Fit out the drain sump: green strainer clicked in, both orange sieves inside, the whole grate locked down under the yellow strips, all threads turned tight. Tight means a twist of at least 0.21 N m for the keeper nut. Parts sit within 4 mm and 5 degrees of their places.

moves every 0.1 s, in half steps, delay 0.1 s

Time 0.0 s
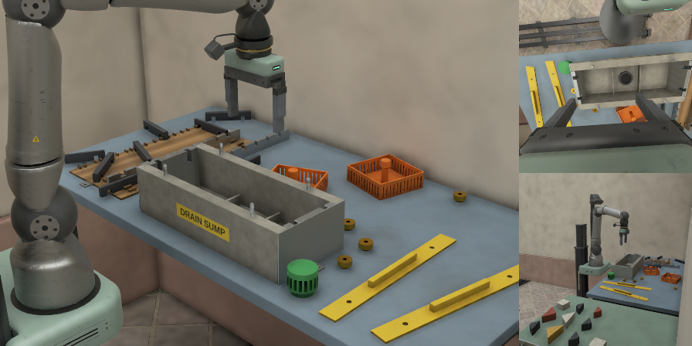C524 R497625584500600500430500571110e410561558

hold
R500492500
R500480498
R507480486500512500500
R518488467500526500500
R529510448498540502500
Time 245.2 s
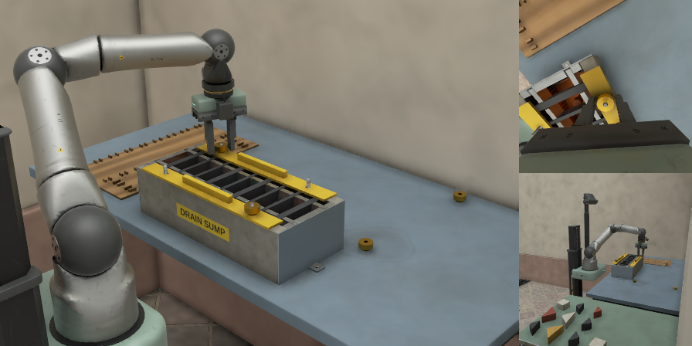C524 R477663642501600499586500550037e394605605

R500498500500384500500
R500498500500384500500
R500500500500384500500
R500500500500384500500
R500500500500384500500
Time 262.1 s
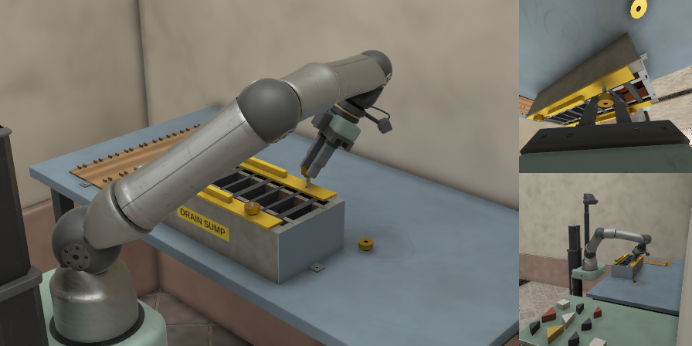C524 R522656595447584486525500403028e502598528

R500506498
R506504498
R508504499
R504504504
R498504504
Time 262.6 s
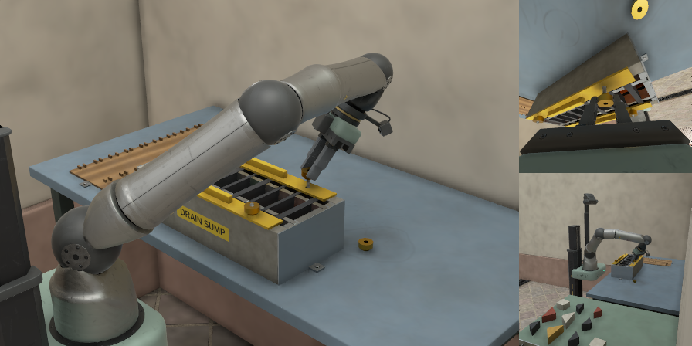C524 R522657595447584486525500403028e503599528

R496504502
R498508500500500500500
R500514498
R500518498
R500516498
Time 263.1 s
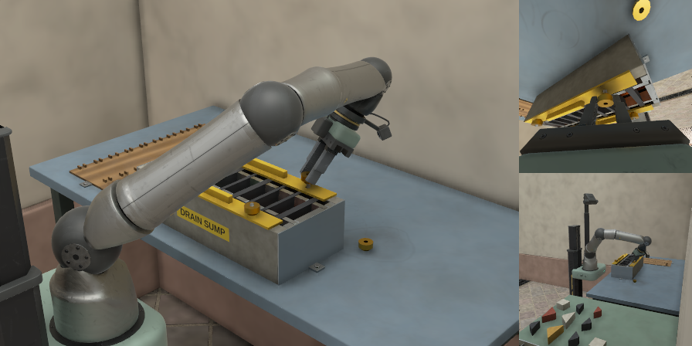C524 R522660595447584486525500403028e503600528

R500510500
hold
hold
R500504500500500500512
hold
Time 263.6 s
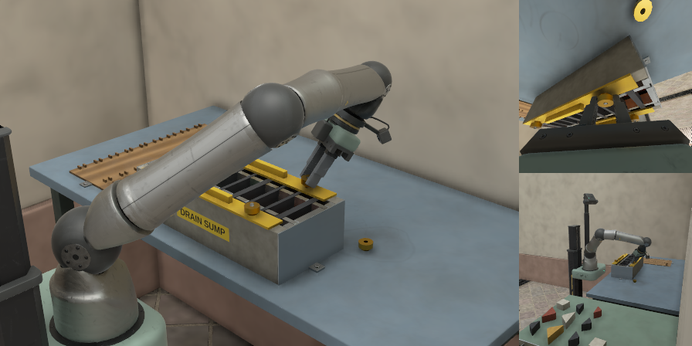C524 R522661595447584486525500403033e504600528

hold
hold
R502500500500500498500
R500500500502500494500
R500500500503500488500
R500502500505500480500
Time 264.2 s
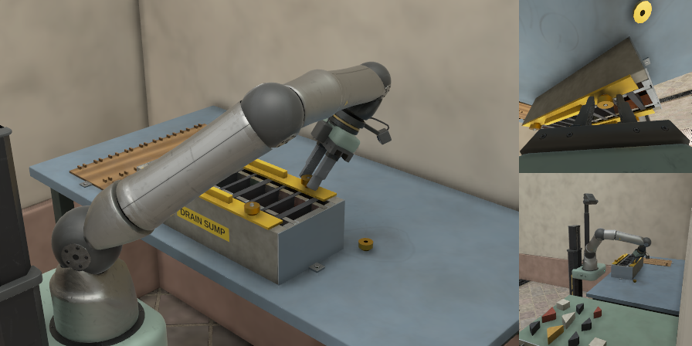C524 R522662595449585486525500403040e503600528

R500504500508500471500e472466474
R500502500508500467500
R502502500508500467500
R502502502510500467500
R502500500510500467500
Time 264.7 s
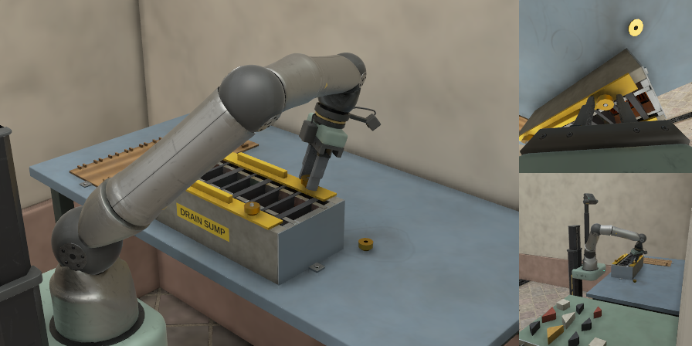C524 R522662596472596492525499403040e495590522

R502500500508500467500
R502500500506500474500
R500500500505500482500
R500500500503500490500
hold
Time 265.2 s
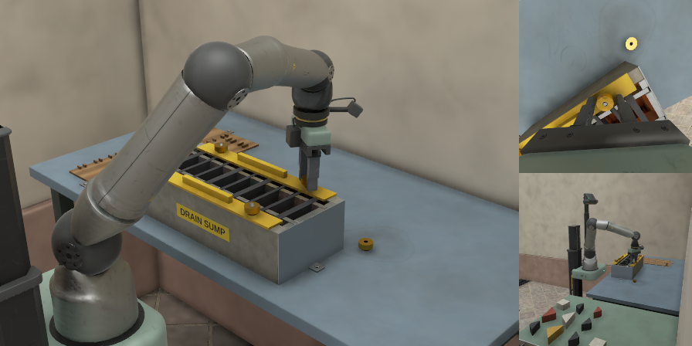C524 R522662596498600499525499403040e484581518

R502500500
hold
R500500500500500500460
hold
hold
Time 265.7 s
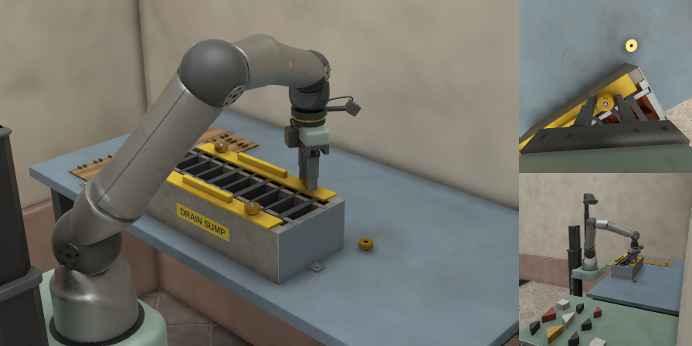C524 R522662596500600499525500403034e483580518

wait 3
R500502500
hold
hold
R500502500500518500500
R500502500500538500500
R500502500500568500500
R500502500500594500500
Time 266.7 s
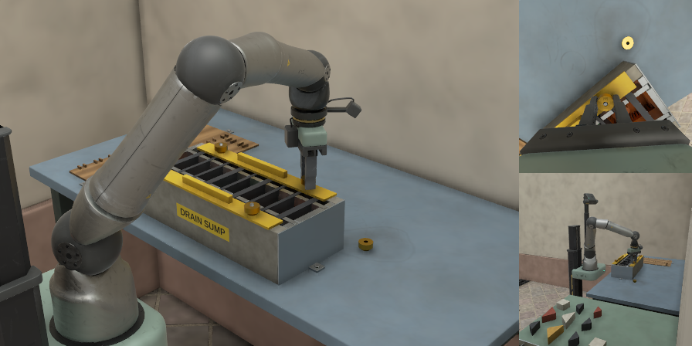C524 R522662596500600500512500401027e481579519

R500502500500608500500
R500502500500610500500e468480528
R500502498500610500500
R500500498500610500500
R500500498500610500500
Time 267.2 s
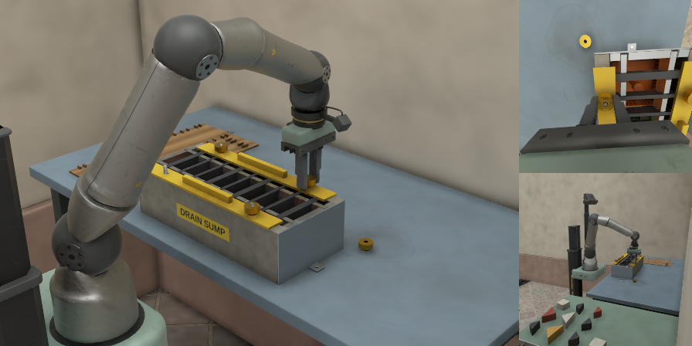C524 R522663596500600500424500435027e472572527

R500500498500610500500
R500500498500610500500e481490519
R498500498500610500500
R498500498500610500500
R498500498500610500500
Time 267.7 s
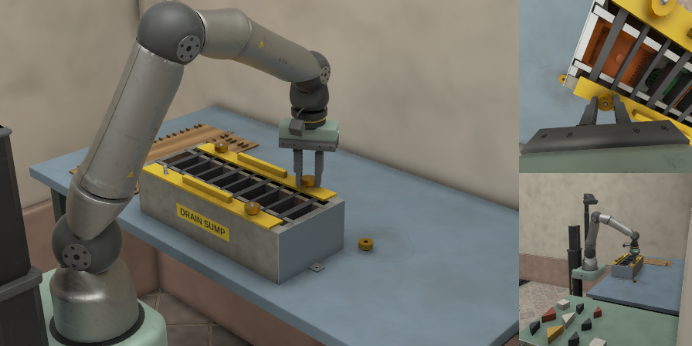C524 R522663596500600501406500534027e466569534

R498500498500610500500
R498500498500610500500
R498500498500610500500
R498500498500610500500e493498508
R498500500500610500500
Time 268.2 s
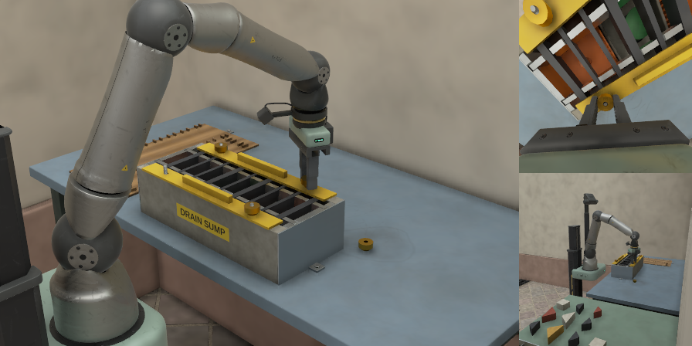C524 R523663596501600500482500598027e461567539

R498500500500610500500
R498500500500610500500
R498500500500608500500
R498500500500606500500
R498500500500600500500
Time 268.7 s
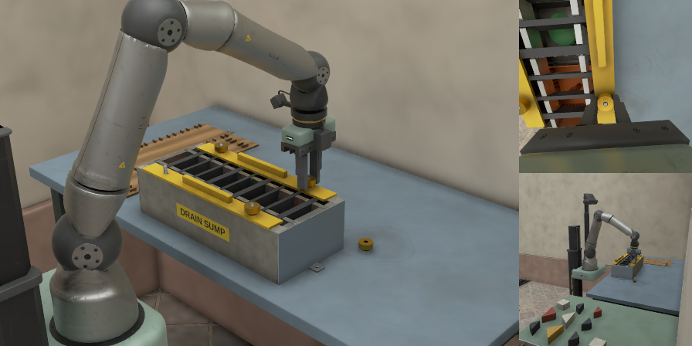C524 R522663596500600500576500565027e459567542

R498500500500584500500
R498500500500564500500
R498500500500538500500
R498500500500518500510
hold
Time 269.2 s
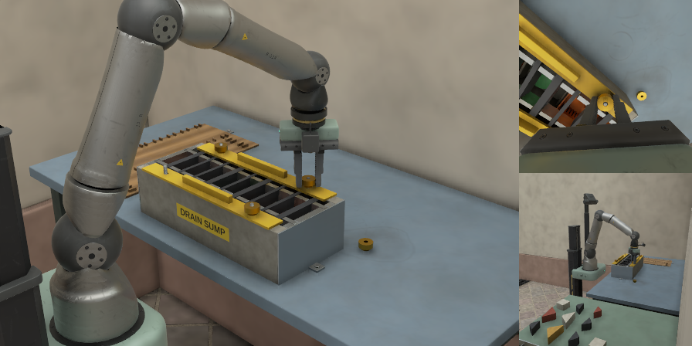C524 R522663596500600500600500501027e457567545

hold
hold
R502500500500498500500
R502500500500484500500
R500500500500462500500e505500490
R500500500500430500500
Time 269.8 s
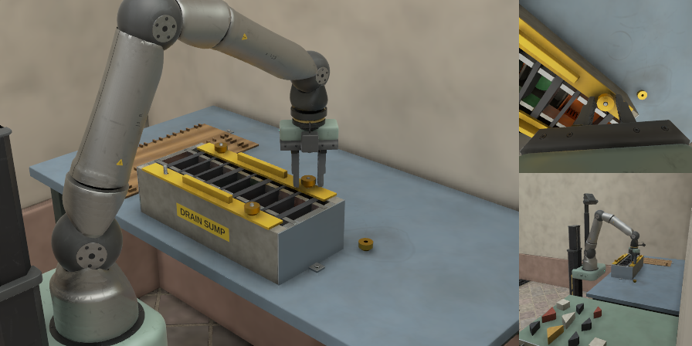C524 R522663596500600500600500503037e457567545

R500500500500404500500
R498500502500392500500
R500500500500388500500
R502500500500386500500
R500500500500388500500e513504483
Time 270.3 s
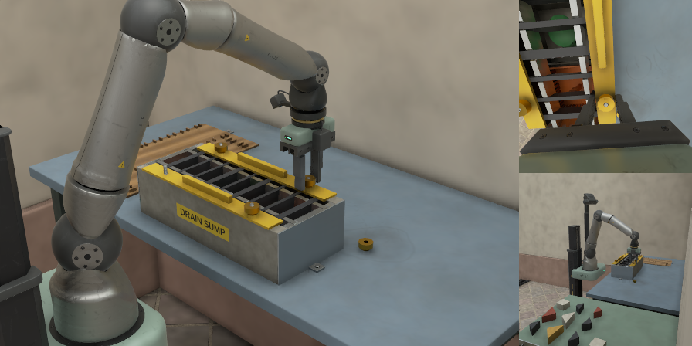C524 R522663596501600500562500579037e459567542

R500500500500388500500
R500500498500388500500
R500500500500388500500
R500500500500388500500
R500500500500388500500e519506483
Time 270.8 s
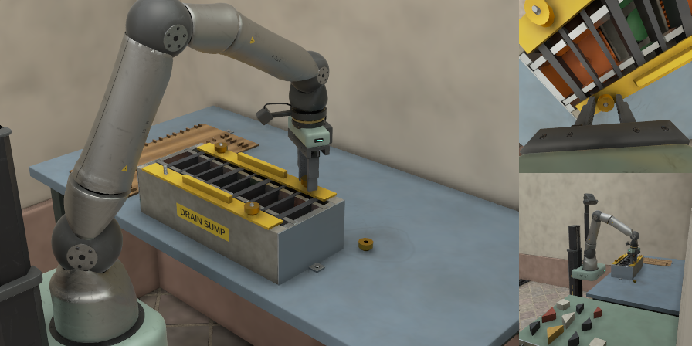C524 R522663596500600501461500592037e462568538

R500500500498388500500
R500500500498388500500
R500500502500388500500
R500500500500388500500e522510475
R500500500500388500500
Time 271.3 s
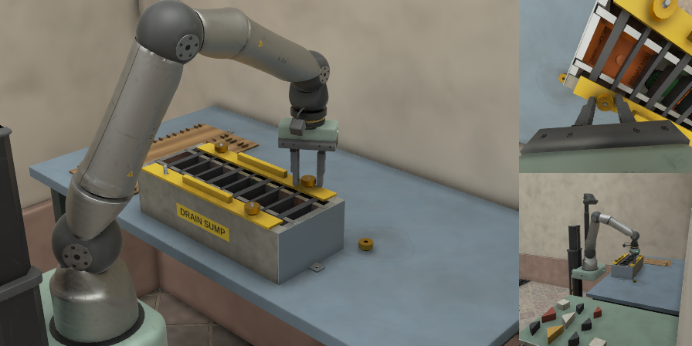C524 R522663596500600500401500510037e467569533

R500500498500388500500
R500500500500388500500
R500502500500388502500e534522468
R500500500500388500500
R500500500500388500500
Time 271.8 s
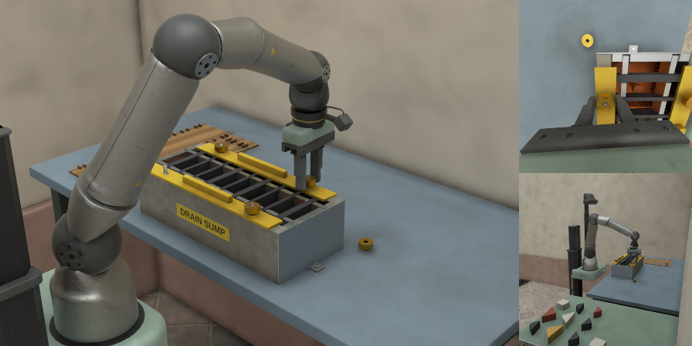C524 R522663596500600500444500417037e474574526

R498500500500388500500e540530465
R502502500500392500500
R500500498500398500500
R500500500500414500500
R500500500500436500500
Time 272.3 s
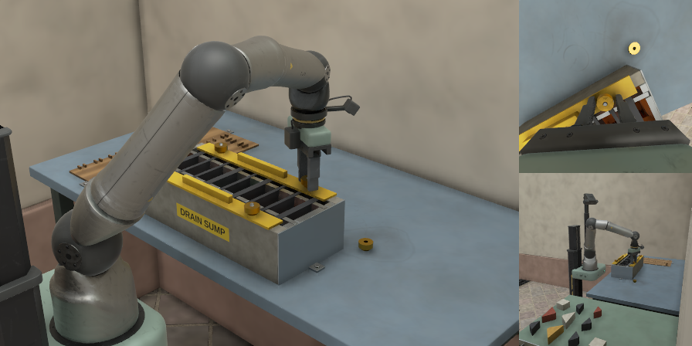C524 R522663595500600500542500409037e484582517

R500500502500460500500
R500500500500480500463
hold
hold
hold
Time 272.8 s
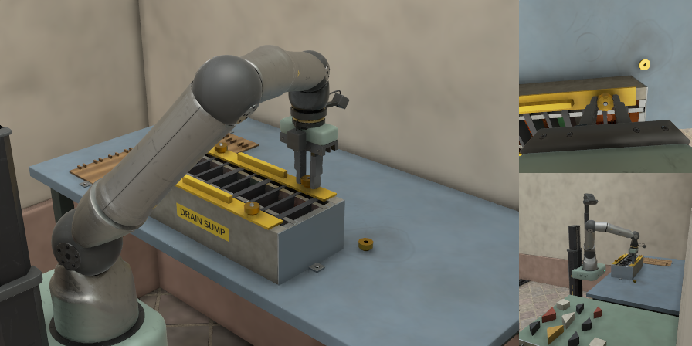C524 R522663596500600500571500429027e488585514

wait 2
R500500500500518500500
R500500500500540500500
R500502500500570500500
R500502500500596500500
R500502500500608500500e466470528
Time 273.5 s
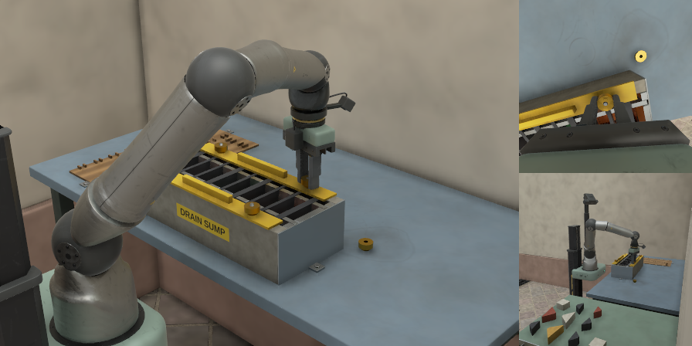C524 R522663596500600500546500411027e484582517

R500502500500612500500
R500502500500612500500
R500502500500612500500
R500502500500612500500
R500502498500612500500
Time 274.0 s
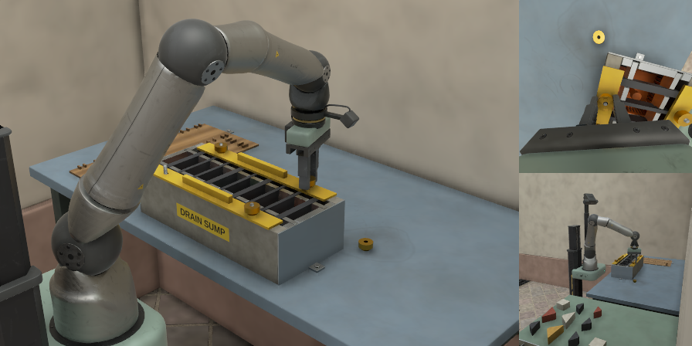C524 R522663596500600500446500416027e474574526

R500502498500612500500e475486524
R500502498500612500500
R500502498500612500500
R498502498500612500500
R498502498500612500500
